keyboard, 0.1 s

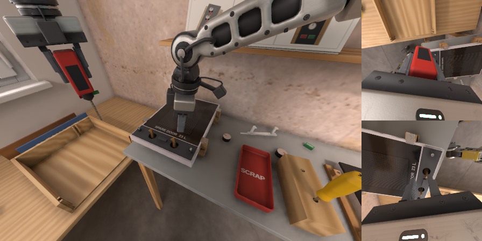R 0 255 285, -9 100 3, -3 3 -100, 30. L -282 117 329, 1 100 0, 76 0 65, 42. Base. Head 0 40. Camera 426, 0 64 76, 100 0 0

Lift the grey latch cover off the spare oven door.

R> a18 f6 w3 k1 e6 l1 L> a5 s1 x10
